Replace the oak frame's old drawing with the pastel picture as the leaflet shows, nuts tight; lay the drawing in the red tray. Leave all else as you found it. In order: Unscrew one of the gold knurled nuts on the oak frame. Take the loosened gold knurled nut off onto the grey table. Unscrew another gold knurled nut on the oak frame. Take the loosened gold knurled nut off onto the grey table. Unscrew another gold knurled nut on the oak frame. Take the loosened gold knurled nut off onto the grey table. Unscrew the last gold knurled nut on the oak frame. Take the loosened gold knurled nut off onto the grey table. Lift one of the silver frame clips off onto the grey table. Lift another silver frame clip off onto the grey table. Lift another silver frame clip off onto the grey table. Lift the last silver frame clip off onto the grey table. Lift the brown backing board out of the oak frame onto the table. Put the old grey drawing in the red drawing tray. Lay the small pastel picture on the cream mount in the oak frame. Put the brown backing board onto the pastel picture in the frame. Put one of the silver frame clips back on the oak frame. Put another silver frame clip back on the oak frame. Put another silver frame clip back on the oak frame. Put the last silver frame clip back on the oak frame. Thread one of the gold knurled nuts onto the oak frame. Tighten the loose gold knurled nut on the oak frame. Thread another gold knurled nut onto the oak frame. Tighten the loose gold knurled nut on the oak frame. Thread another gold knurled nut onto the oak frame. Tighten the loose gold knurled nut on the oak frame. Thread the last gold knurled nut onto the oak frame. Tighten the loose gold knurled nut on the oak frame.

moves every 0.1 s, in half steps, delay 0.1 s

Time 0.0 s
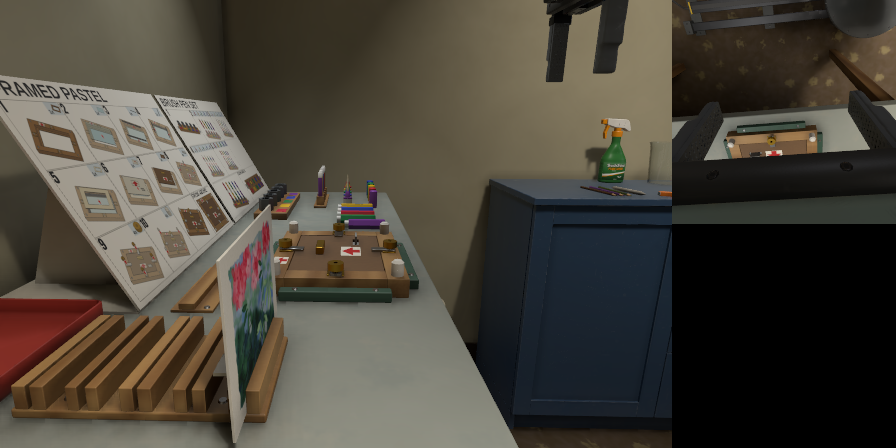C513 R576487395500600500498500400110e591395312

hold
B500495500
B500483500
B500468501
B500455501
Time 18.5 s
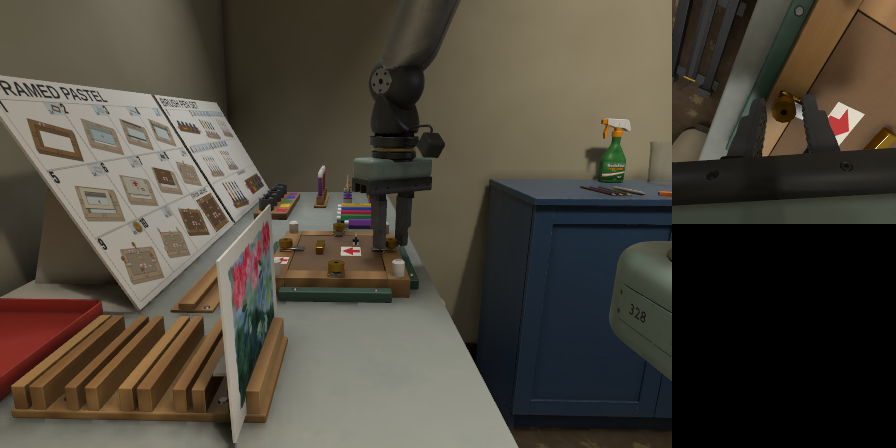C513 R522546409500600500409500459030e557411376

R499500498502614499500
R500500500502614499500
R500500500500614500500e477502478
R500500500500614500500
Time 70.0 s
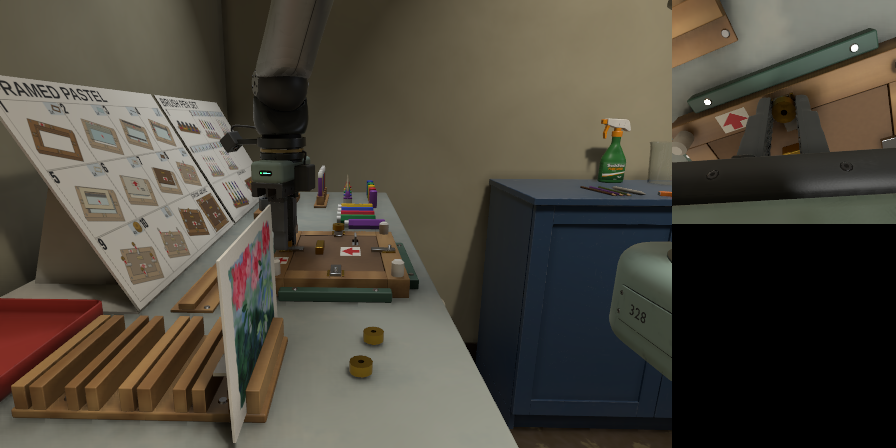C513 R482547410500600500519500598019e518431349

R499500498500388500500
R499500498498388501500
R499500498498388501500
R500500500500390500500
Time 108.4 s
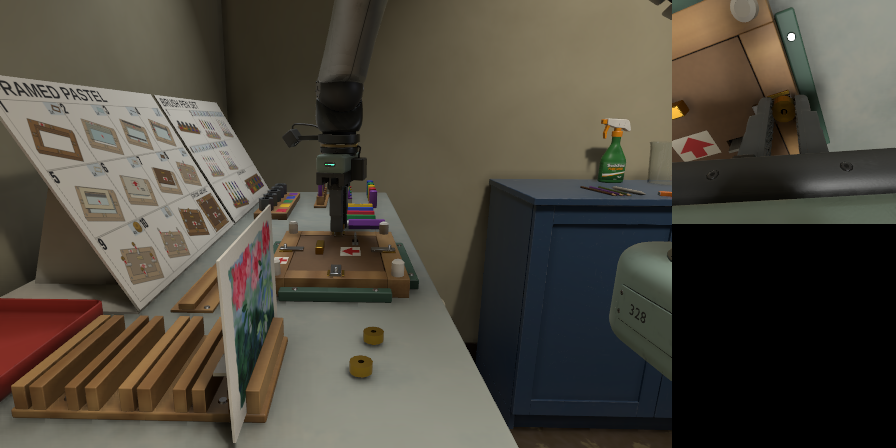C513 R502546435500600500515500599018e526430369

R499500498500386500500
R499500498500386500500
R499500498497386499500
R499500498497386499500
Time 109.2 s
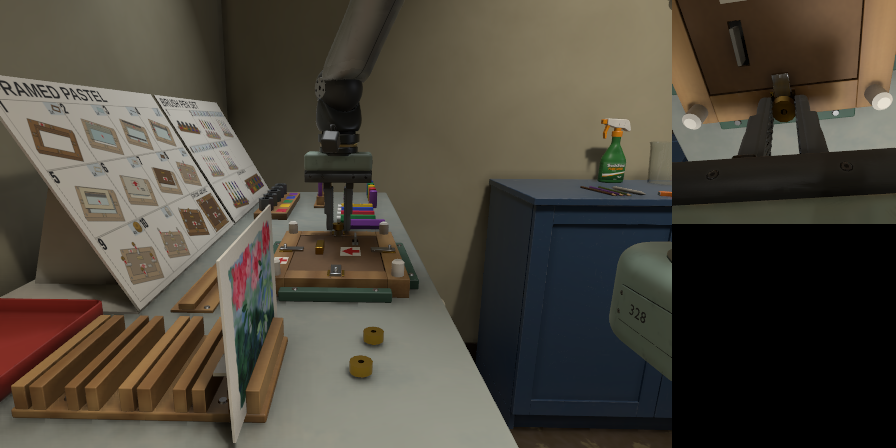C513 R502546435500600501400500494018e540425381

R501500497497386499500
R501500497499386498500
R499500498500386500500
R499500498500384500500
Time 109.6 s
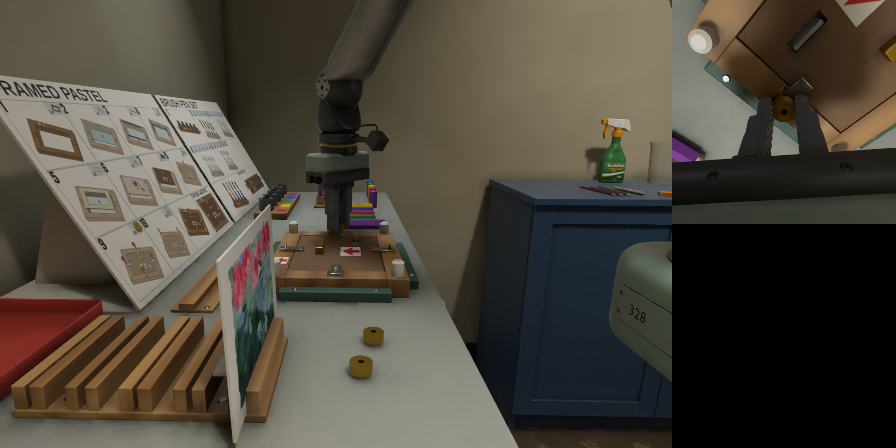C513 R502546435500600500442500419018e547425387

R500500500500384500500
R500500500500386500500e537508532
R502500499500386500500
R502500499500386500500
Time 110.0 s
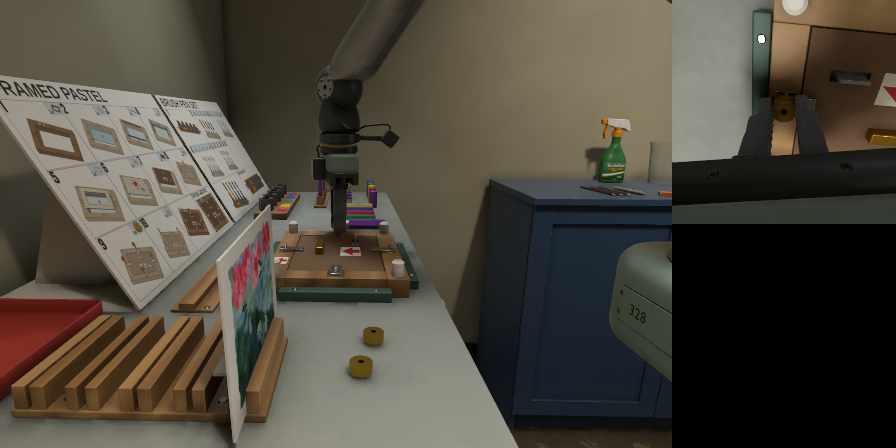C513 R502546435500600500526500404018e554426394

R500500500499386498500
R500500500499386498500
R500500500498386501500
R500500500498386501500
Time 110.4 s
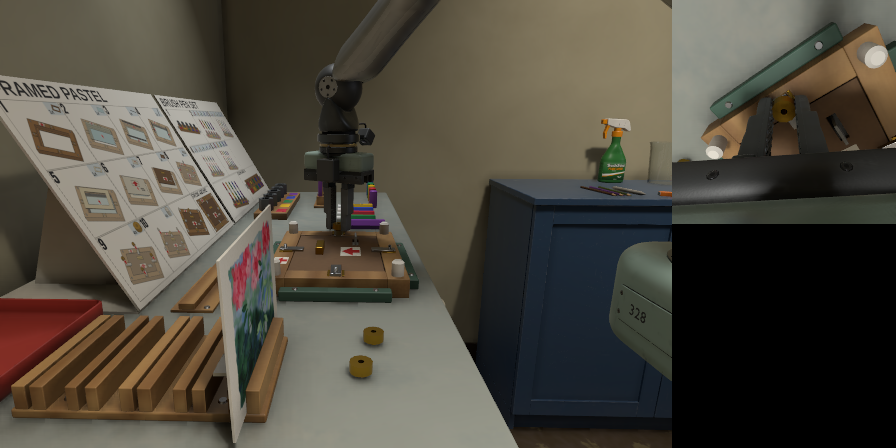C513 R502546435500600501592500460018e561429400

R500500500500384500500
R500500500500388500500
R500500500498412501500
R500500500500440500512
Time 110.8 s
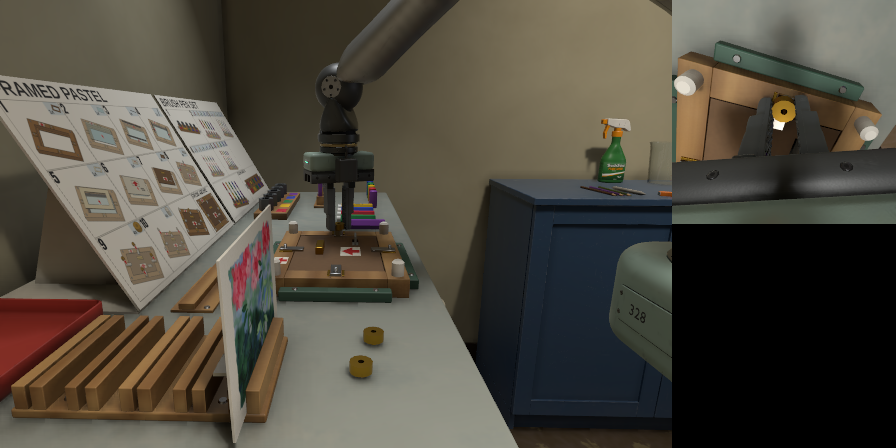C513 R502546435500600500589500545018e568433405

R500500500500470500500
hold
hold
R499500498500508500500
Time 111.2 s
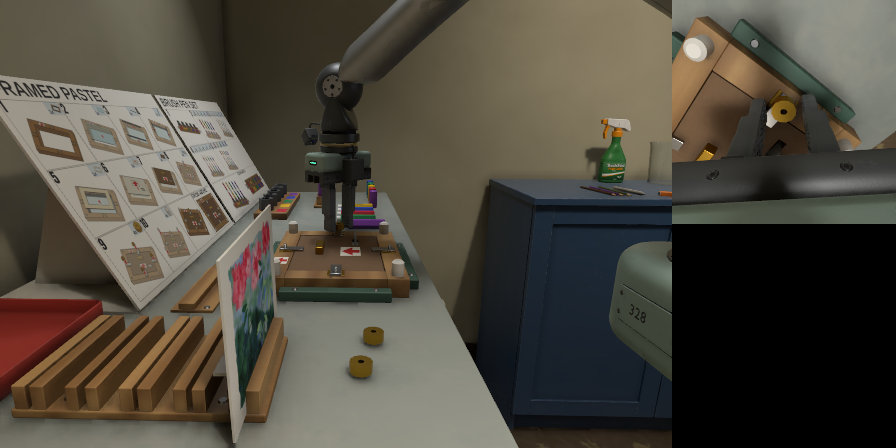C513 R502546435500600500574500568030e570434407

R499500498500548500500e493494495
R500500500500592500500
R501500502500612500500
R500500500500616500500
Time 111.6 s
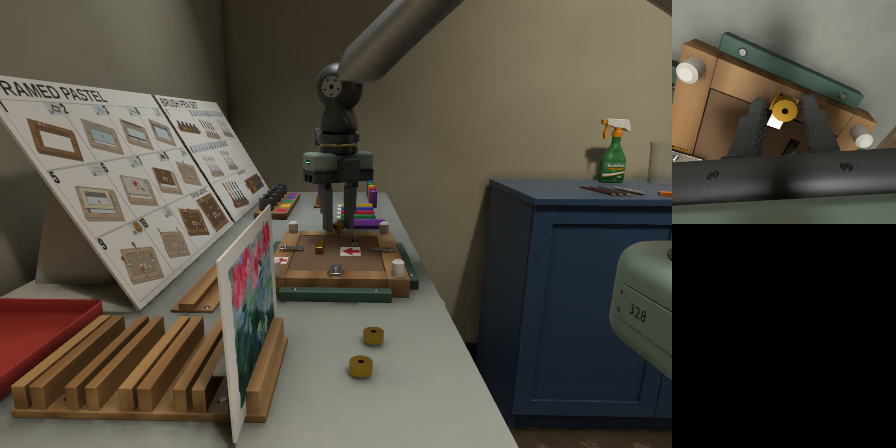C513 R502546435500600500593500537030e568433405

R500500500500616500500
R500500500500614500500
R500500500500614500500
R500500500500614500500
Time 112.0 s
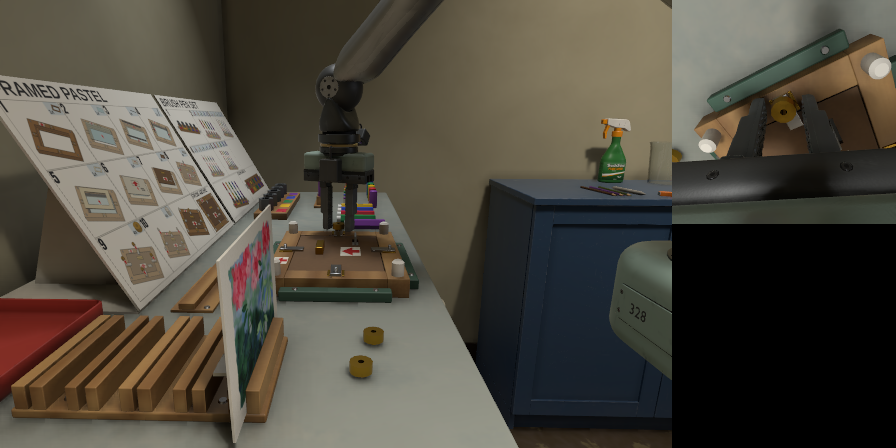C513 R502546435500600500587500451030e561429399

R500500500500614500500
R500498500500616500500
R500500500499616498500
R500500500499614498500
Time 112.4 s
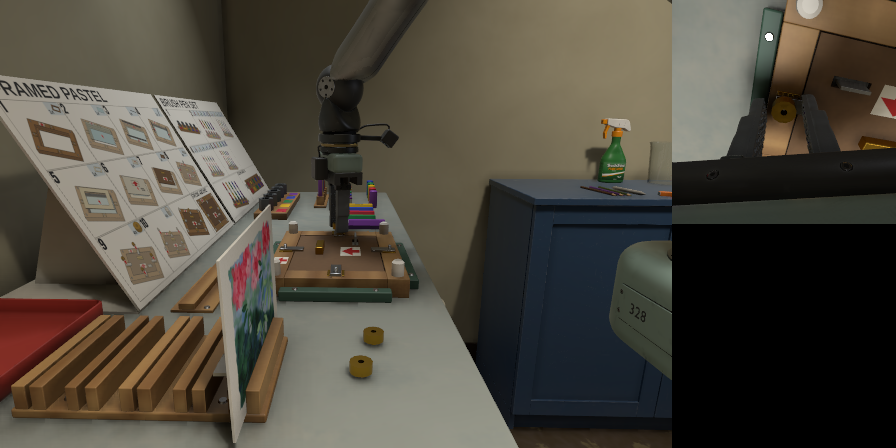C513 R502546435500600500516500401030e554426393

R500500500500614500500
R500498500500614500500e474498475
R500500500500614500500
R500500500500614500500
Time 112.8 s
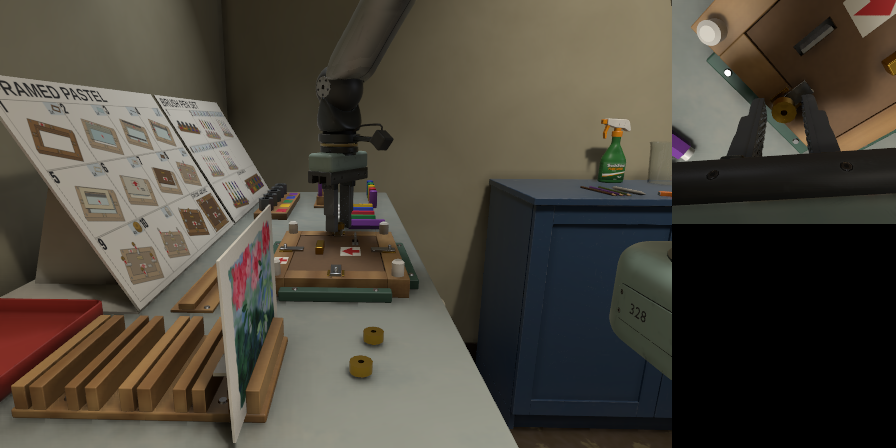C513 R502546435500600500434500425030e547425387

R499500498500614500500
R500500500500614500500
R500502500499614498500
R500500500499614498500
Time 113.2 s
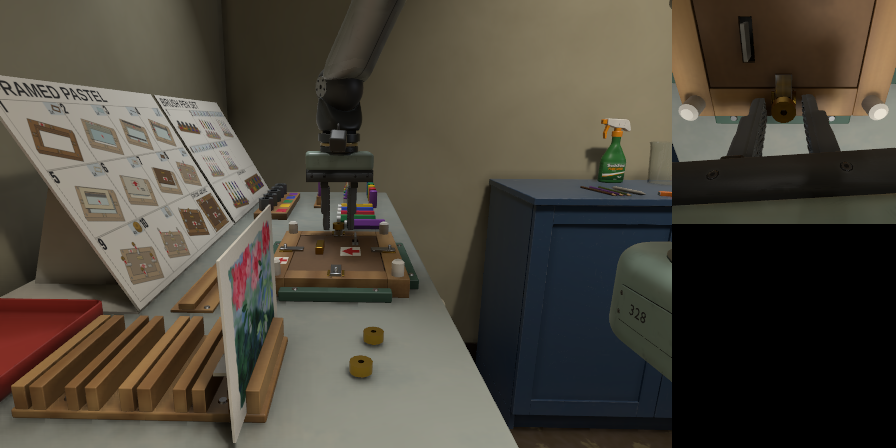C513 R502546435499600500400500504030e540425381

R500500500502616499500
R500500500502616499500e474508475
R500502500500614500500
R500500500500614500500
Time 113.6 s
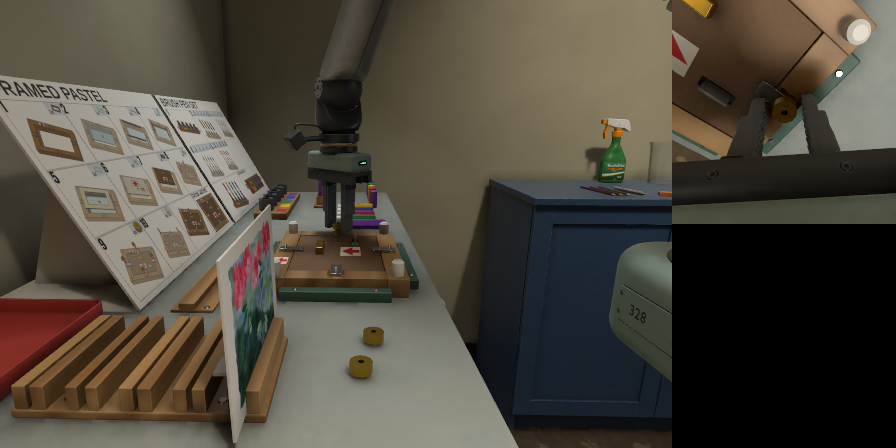C513 R502546435500600500441500581030e532427375

R499500498500614500500
R500500500500614500500
R501500502500614500500
R500500500502610499500
